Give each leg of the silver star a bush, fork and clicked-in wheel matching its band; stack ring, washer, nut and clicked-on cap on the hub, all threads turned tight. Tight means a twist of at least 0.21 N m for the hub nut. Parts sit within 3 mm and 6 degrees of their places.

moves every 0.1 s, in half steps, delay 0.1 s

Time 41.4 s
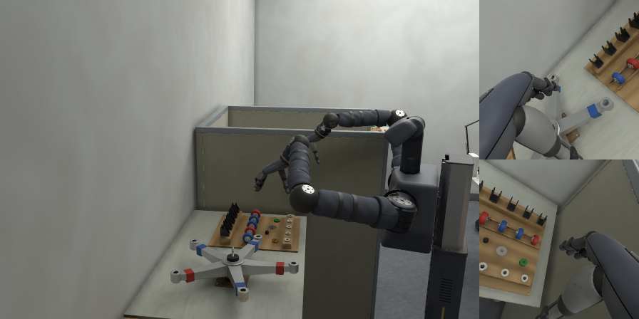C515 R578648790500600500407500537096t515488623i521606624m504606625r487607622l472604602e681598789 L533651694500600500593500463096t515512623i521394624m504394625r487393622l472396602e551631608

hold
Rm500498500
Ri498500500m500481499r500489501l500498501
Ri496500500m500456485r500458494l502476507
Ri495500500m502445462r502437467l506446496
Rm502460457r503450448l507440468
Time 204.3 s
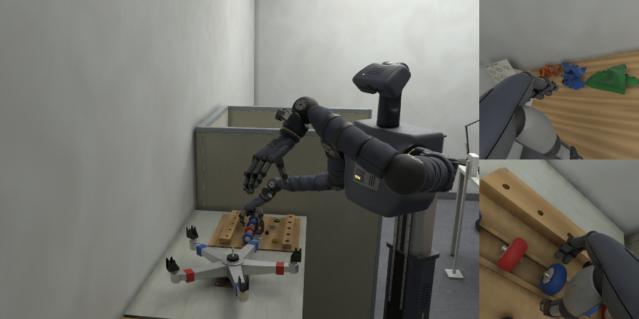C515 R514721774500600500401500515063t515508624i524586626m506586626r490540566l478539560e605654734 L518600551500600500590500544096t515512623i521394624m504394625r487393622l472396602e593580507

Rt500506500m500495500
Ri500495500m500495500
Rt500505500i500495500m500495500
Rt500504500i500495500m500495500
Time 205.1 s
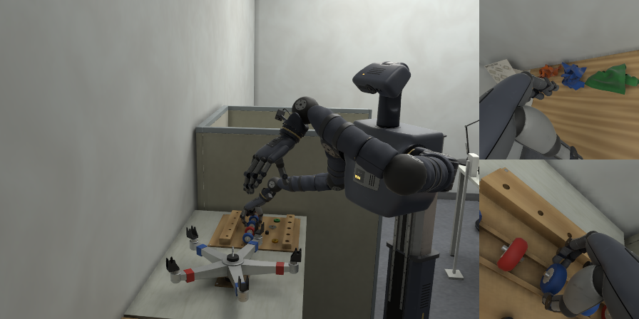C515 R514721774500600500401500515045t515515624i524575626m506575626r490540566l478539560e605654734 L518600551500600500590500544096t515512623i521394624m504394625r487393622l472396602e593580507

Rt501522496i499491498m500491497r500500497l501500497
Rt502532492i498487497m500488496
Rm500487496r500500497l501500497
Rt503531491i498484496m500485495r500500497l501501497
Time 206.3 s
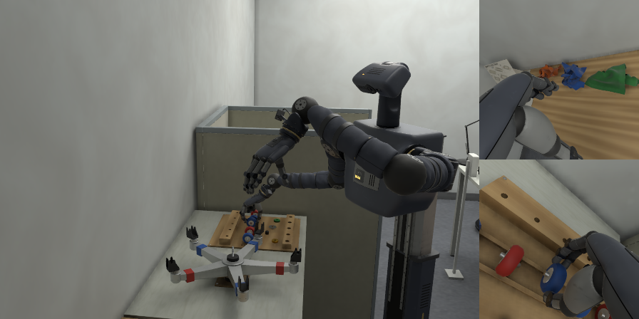C515 R513714772500600500401500515040t515519624i524574626m506574625r490540557l479540552e606652735 L518600551500600500590500544096t515512623i521394624m504394625r487393622l472396602e593580507

R445444442500514500500i498484496r500502499l500501499
R428446422500520500500
R419448411498524499500
R414452407498528499500
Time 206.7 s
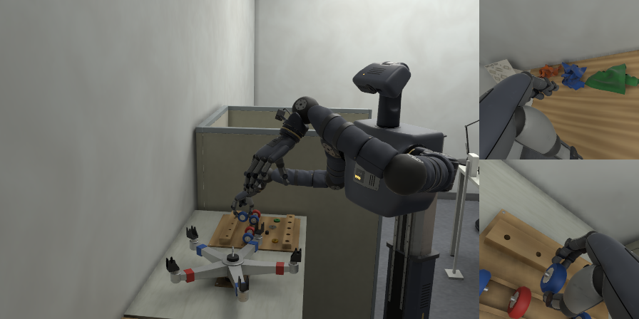C515 R501704760500600500403500526040t515519624i524574625m506574625r490542556l478541551e603653735 L518600551500600500590500544096t515512623i521394624m504394625r487393622l472396602e593580507

R412454408500530500500
R412458408500530500500
R413460406500530500500
R413462406500528500500
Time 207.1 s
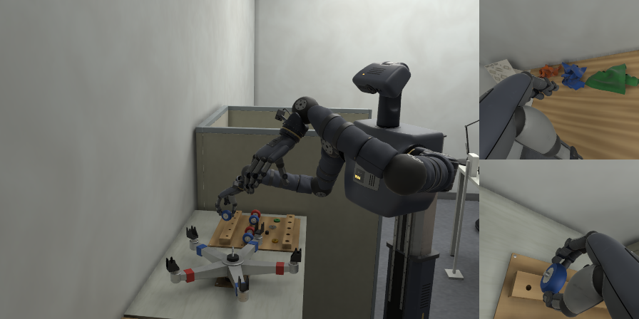C515 R483694740500600500411500546040t515519624i524574625m506574625r490542556l478541551e587659729 L518600551500600500590500544096t515512623i521394624m504394625r487393622l472396602e593580507

R412464404500528500500
R411466405500528500500
R413468406500524500500
R420474414500520500500
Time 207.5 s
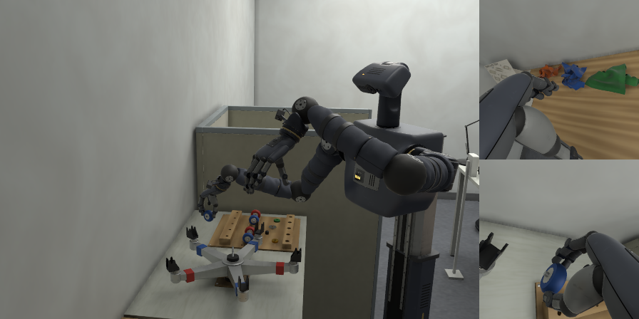C515 R464687720500600500423500564040t515519624i524574625m506574625r490542556l478541551e563662719 L518600551500600500590500544096t515512623i521394624m504394625r487393622l472396602e593580507

R429482423499516502500
R447492441
R465498460
R482500481
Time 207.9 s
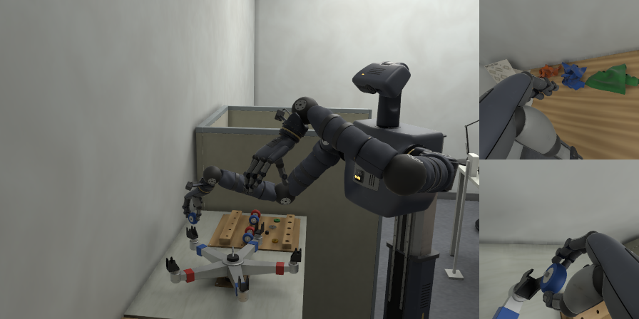C515 R451684705500600500429500570040t515519624i524574625m506574625r490542556l478541551e545659706 L518600551500600500590500544096t515512623i521394624m504394625r487393622l472396602e593580507

hold
hold
R502500501500500500500
R502502501
R502516501500498500500
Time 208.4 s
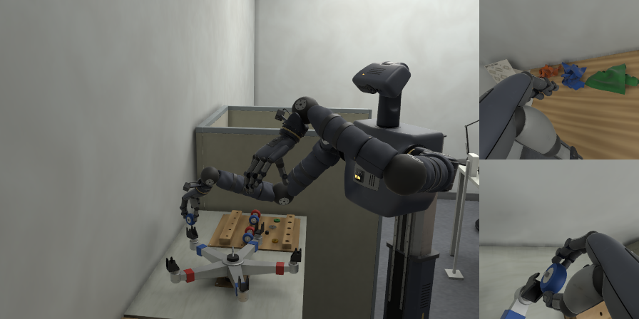C515 R450684704500600500429500570040t515519624i524574625m506574625r490542556l478541551e543659703 L518600551500600500590500544096t515512623i521394624m504394625r487393622l472396602e593580507

R502528501500494500500
R500532500
R499530502
R500526500
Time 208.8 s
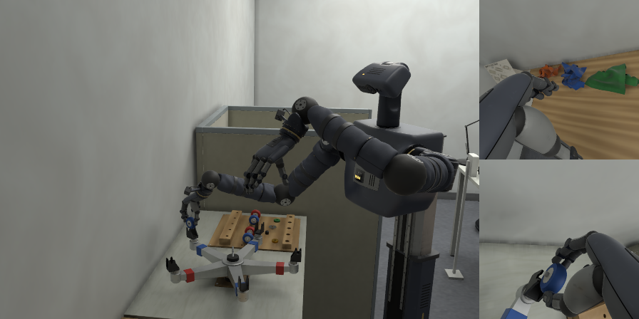C515 R450690704500600500427500568040t515519624i524574625m506574625r490542556l478541551e545660703 L518600551500600500590500544096t515512623i521394624m504394625r487393622l472396602e593580507

R501520498500502500500
R503516499
R502516501500504500500
R502516501
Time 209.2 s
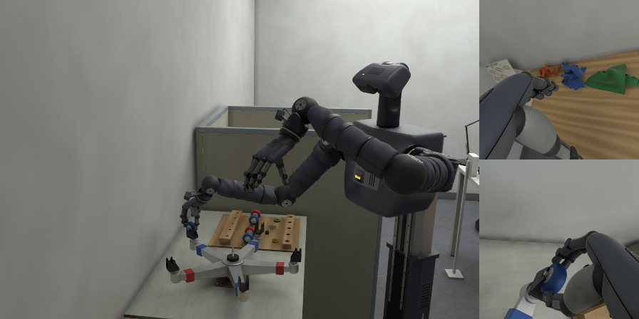C515 R450694704500600500428500569040t515519624i524574625m506574625r490542556l478541551e546661703 L518600551500600500590500544096t515512623i521394624m504394625r487393622l472396602e593580507

R501516498
R503524497
R504530495t504531491m500485496r500501499
R504536495
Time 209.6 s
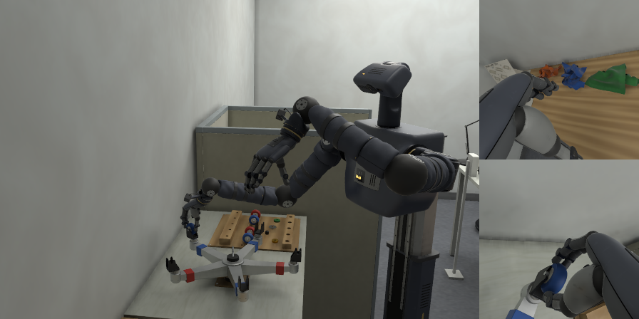C515 R450695704499600500429499570041t515519624i524574625m506574625r490542556l478541551e546661702 L519600551500600500590500544096t515512623i521394624m504394625r487393622l472396602e593580507

R504540495t503530492
R504544495
R504548495
hold
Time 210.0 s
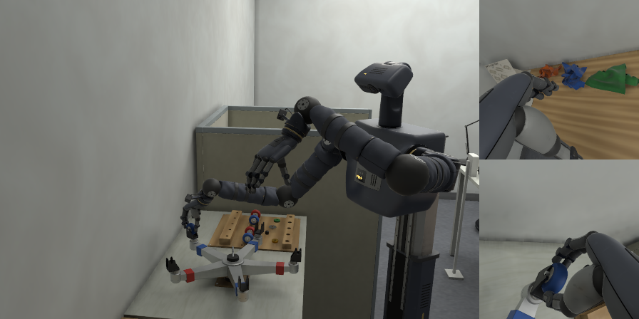C515 R450696704497600501429498570041t515519624i524574625m506575625r490543556l478541551e547662702 L519600551500600500590500544096t515512623i521394624m504394625r487393622l472396602e593580507

R506550496
hold
R506548496
R503540497
R503528499
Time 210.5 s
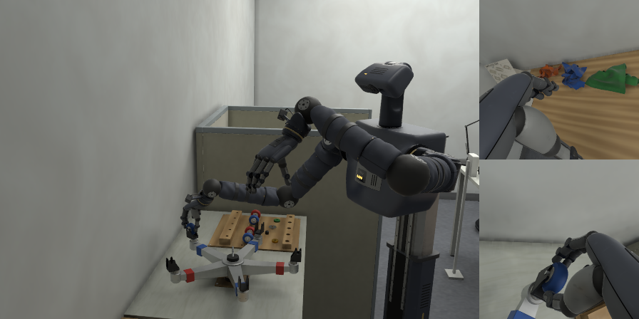C515 R450696704497600501429497570041t515519624i524575625m506575625r490543556l478541551e547662702 L520600551500600500590500544096t515512623i521394624m504394625r487393622l472396602e593580507

R503518499
R500508500
R500498500
R502490501
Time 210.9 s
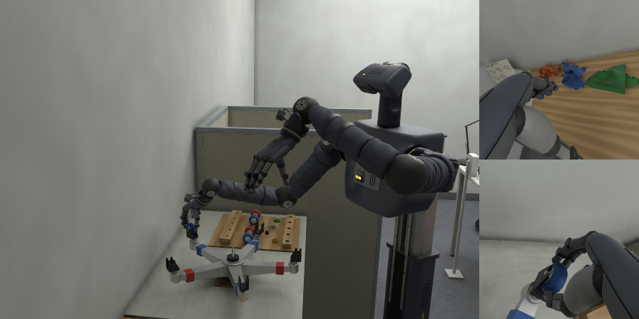C515 R450695704499600500429499570040t515519624i524575625m506575625r490543556l478541551e546662702 L518600551500600500590500544096t515512623i521394624m504394625r487393622l472396602e593580507

R502484501
R501480498
R501486498
hold
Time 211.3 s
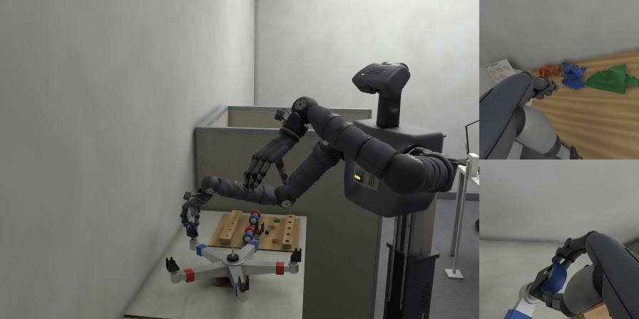C515 R450693704500600500429500570040t515519624i524574625m506574625r490543556l478541551e546661702 L518600551500600500590500544096t515512623i521394624m504394625r487393622l472396602e593580507

hold
R503506499
R503514499
R503518499
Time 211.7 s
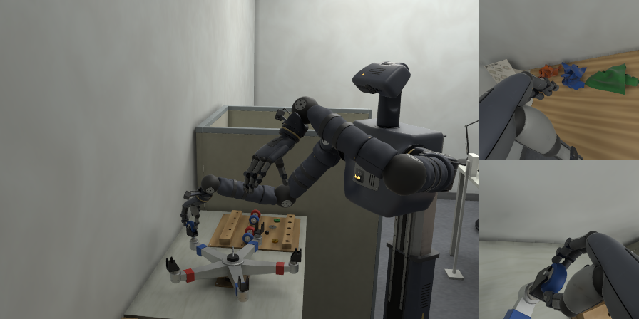C515 R450693704500600500429500570040t515519624i524574625m506574625r490543556l478541551e546661702 L518600551500600500590500544096t515512623i521394624m504394625r487393622l472396602e593580507

R503516499
hold
R501502498
R501502498
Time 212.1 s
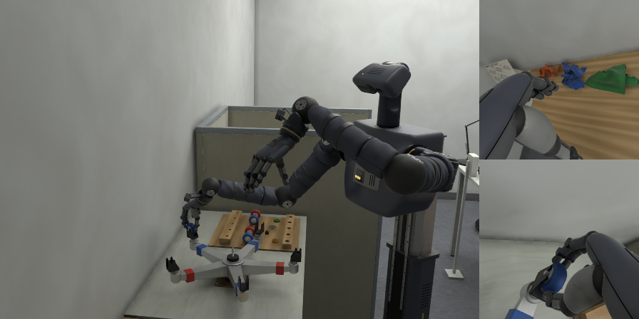C515 R450695704500600500429500570040t515519624i524574625m506574625r490543556l478541551e546662702 L518600551500600500590500544096t515512623i521394624m504394625r487393622l472396602e593580507

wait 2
Rt501530491i498484497
Rt501523495i498488498m500488497
Rt500508499i499496499m500496499
Rt500499500i500501500m500501500
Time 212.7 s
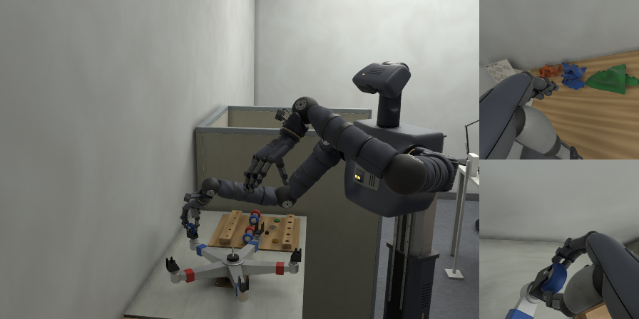C515 R450695704500600500429500570041t515519624i524575625m506575625r490543556l478541551e546662702 L518600551500600500590500544096t515512623i521394624m504394625r487393622l472396602e593580507

Rt500498500i500502500m500502500
Rt500497500i500503500m500503500
Rt500496500i500504500m500504500
Rt500490500i499511500m500511500r500498504l500500503
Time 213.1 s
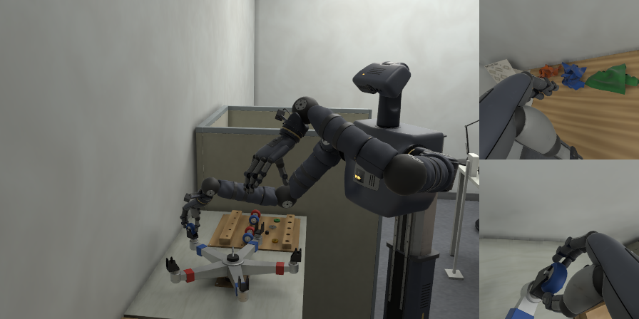C515 R450695704500600500429500570047t515516624i525578625m506578625r490543556l478541551e546662702 L518600551500600500590500544096t515512623i521394624m504394625r487393622l472396602e593580507

Rt500492500l500499503
Ri499504500m501504500r500498507l501498506
Rt500499500l500499504
R500496500r500500504l500500503
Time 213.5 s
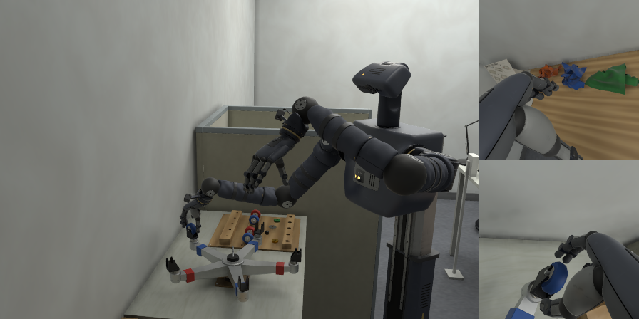C515 R450695704500600500429500570064t515507624i524587625m506586625r490540563l479540557e546662702 L518600551500600500590500544096t515512623i521394624m504394625r487393622l472396602e593580507

R500486500r500500502l500500502
R500474500r500500502
R500464500
R503460508r500500501l500500501
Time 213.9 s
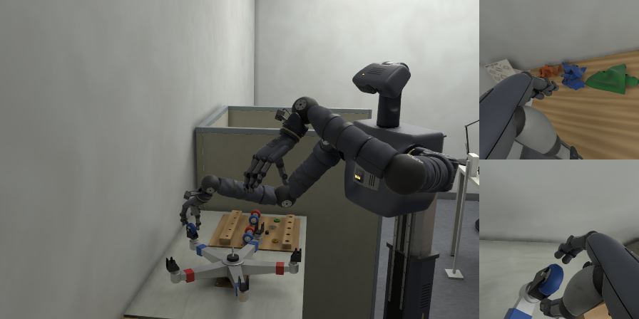C515 R450692704500600500429500570063t515508624i524586625m507586625r490540565l478540558e546661702 L518600551500600500590500544096t515512623i521394624m504394625r487393622l472396602e593580507

R509470535
R519484565501496498500
R527496595503490497500l501499501e534488566
R533500613503486497500
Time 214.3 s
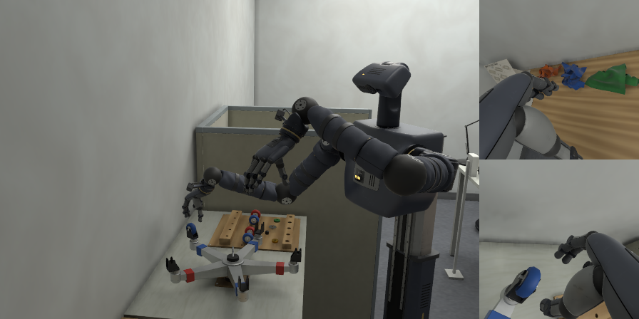C515 R453686713501600500427500568063t515508624i524586625m507586625r490540566l478540559e547660707 L518600551500600500590500544096t515512623i521394624m504394625r487393622l472396602e593580507

R539502623503484497500
R543504624504484495500
R548504622506482496500
R552506619506480496500
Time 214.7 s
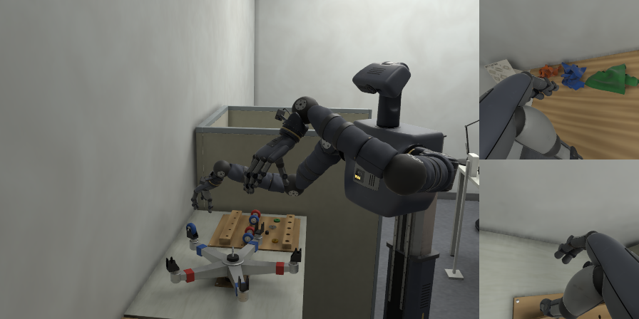C515 R462687742504600504418500558063t515508624i524586625m507586625r490540566l479539560e560655725 L518600551500600500590500544096t515512623i521394624m504394625r487393622l472396602e593580507

R560510616508478497500
R565510614508478497500
R574514610509478495500
R578514605508478497500
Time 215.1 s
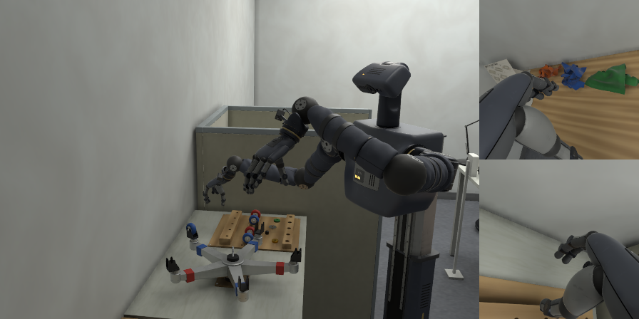C515 R476689767505599510410500544063t515508624i524586625m507586625r490540566l479539560e573651735 L518600551500600500590500544096t515512623i521394624m504394625r487393622l472396602e593580507

R585518599508480497500
R591520595508480497500
R595526591508480497500
R597530587508480497500
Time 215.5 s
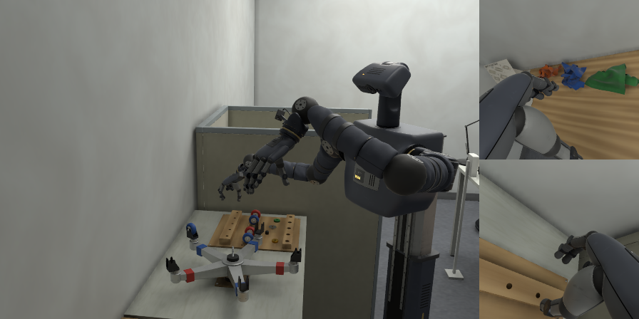C515 R492693786505599515405500531063t515508624i524586625m507586625r490540566l479539560e583649739 L518600551500600500590500544096t515512623i521394624m504394625r487393622l472396602e593580507

R598536581508482497500
R596542576505484498500
R585550564505486498500
R569554553504490500500
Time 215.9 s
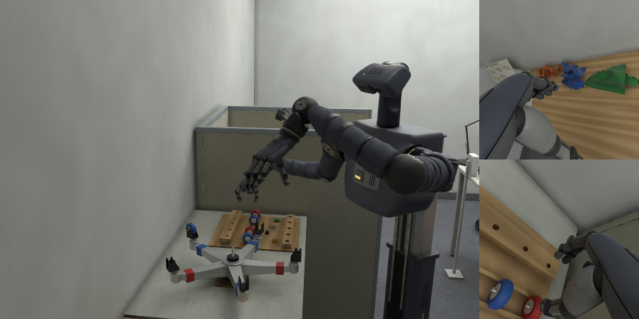C515 R514702804504598521402500518063t515508624i524586625m507586625r490540566l479539560e596647741 L518600551500600500590500544096t515512623i521394624m504394625r487393622l472396602e593580507

R543552532503494499500
R519544515
R506524505
R502508501
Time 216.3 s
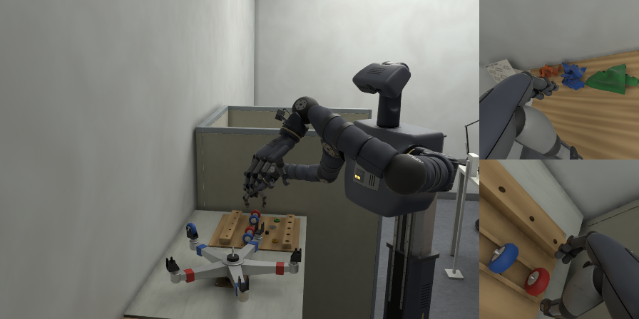C515 R520711809503598522401500515063t515508624i524586625m507586625r490540566l479539560e595648740 L518600551500600500590500544096t515512623i521394624m504394625r487393622l472396602e593580507

hold
hold
R500514500
R499530502500498500500
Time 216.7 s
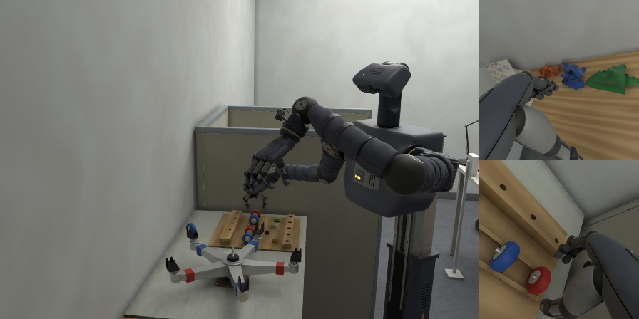C515 R520712809504598522401500515063t515508624i524586625m507586625r490540566l479539560e594648740 L518600551500600500590500544096t515512623i521394624m504394625r487393622l472396602e593580507

R499536502
R499532502
R500528500
R500520500
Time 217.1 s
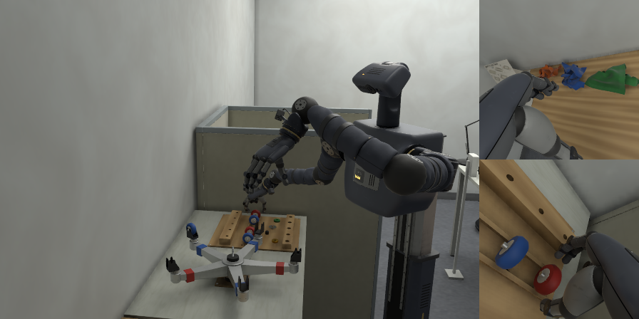C515 R520719810503598522401500514063t515508624i524586625m507586625r490540566l479539560e590649739 L518600551500600500590500544096t515512623i521394624m504394625r487393622l472396602e593580507

R500512500
R500506500
hold
hold
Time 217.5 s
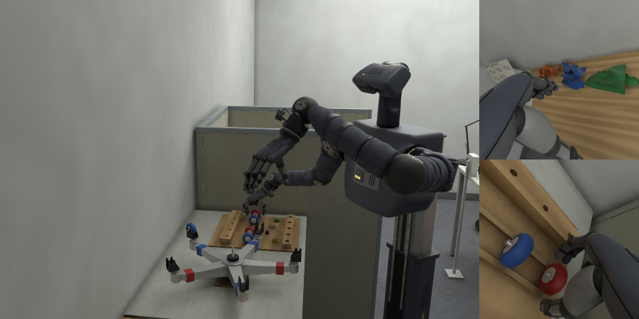C515 R520721809503598522401500515063t515508624i524586625m507586625r490540566l479539560e588650739 L518600551500600500590500544096t515512623i521394624m504394625r487393622l472396602e593580507

Rt500504500i500496500m500496500
Rt500505500i500495500m500495500
Ri500495500m500495500
Rt500504500i500495500m500495500
Rt500504500i500495500m500495500
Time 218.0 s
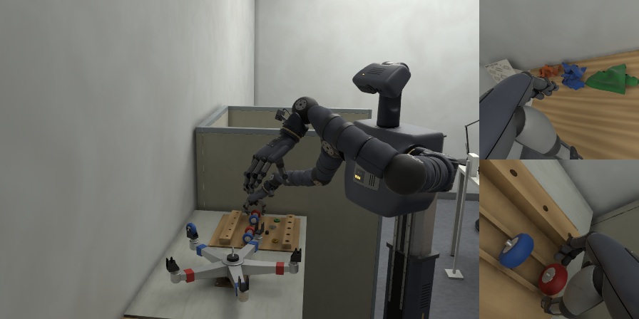C515 R520721810503598522401500514054t515512624i524581625m507581625r490540566l479539560e588650739 L518600551500600500590500544096t515512623i521394624m504394625r487393622l472396602e593580507

Rt500504500i500495500m500495500
Rt500504500i500495500m500495500
Rt500504500i500495500m500495500
Rt500505499i500498499m500498499
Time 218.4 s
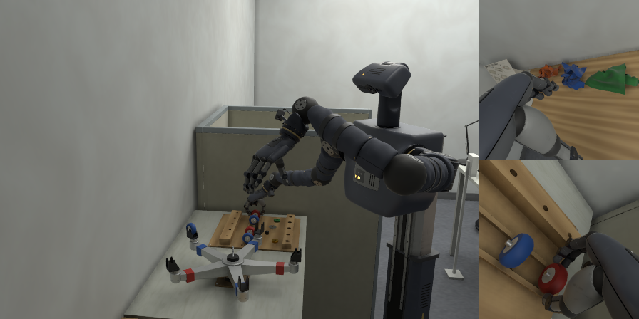C515 R520721810503598522401500514046t515515625i524576626m507576626r490540566l479539560e588650739 L518600551500600500590500544096t515512623i521394624m504394625r487393622l472396602e593580507

Rt501516497i499493498m500493497r500500498l500500498
Rt502527494i499488498m499488496r500500497l500500497
Rt502530493i498485498m499486496l501500497
Rt502530492i498484497m500485496r500500497l501500497
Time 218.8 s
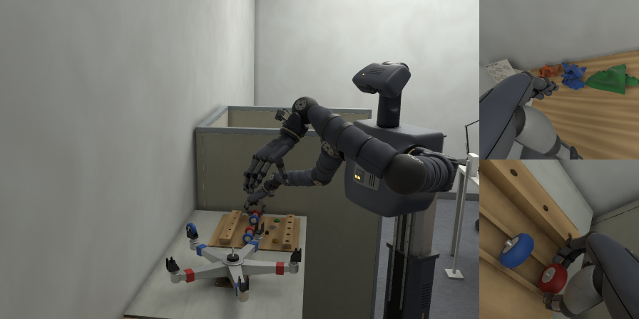C515 R520721810503598522401500514042t515518624i524575625m506574625r490540564l479539558e588650739 L518600551500600500590500544096t515512623i521394624m504394625r487393622l472396602e593580507

Ri498483496m500485496r500500497
Rt503530492l500500497
Rr499500497
hold
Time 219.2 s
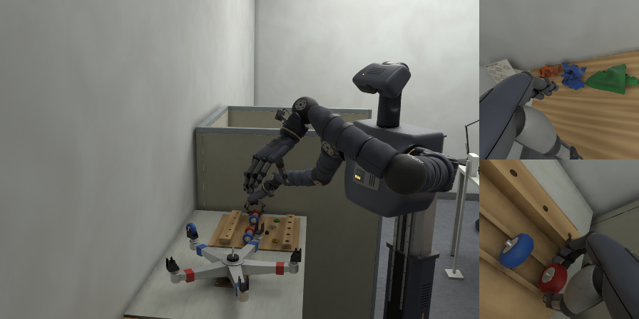C515 R520721809503598522401500515041t515518624i524574625m506573625r491540561l479539555e588650739 L518600551500600500590500544096t515512623i521394624m504394625r487393622l472396602e593580507

Rr500501497l500501498
R501490498
R501476498
R502460495
